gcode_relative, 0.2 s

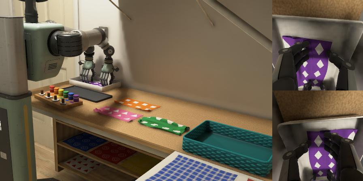R 665 -21 804, -5 0 -100, -100 7 5, 35, tips 0 -27 145, 23 26 146, 0 26 147, -23 26 147. L 672 157 802, -4 0 -100, 100 -8 -4, 47, tips 0 33 145, 23 -32 146, 0 -32 146, -23 -32 146. Base. Camera -1023 -1267 1373, 82 49 -28, 52 -85 3

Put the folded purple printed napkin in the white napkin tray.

T1 G91 G1 X0.2 Y0.0 Z1.0 A0.0 B0.0 C0.0 S37.1
T1 M100 (thumb) 0.0 -0.9 0.9
T2 G91 G1 X0.0 Y0.0 Z0.0 A0.0 B0.0 C0.0 S47.5
T2 M100 (index) 0.0 0.1 1.0
